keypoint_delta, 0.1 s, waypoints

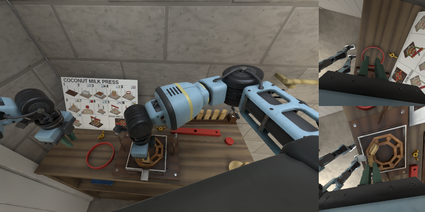R -59 475 210, 0 100 0, 7 0 100, 7. L -356 446 246, -2 100 -1, 8 1 100, 18. Base. Head -16 45. Camera 618, 0 71 71, 100 0 0

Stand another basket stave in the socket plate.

R499506501501500506500500493 L501500500499499499499499499 B500499500 E501499
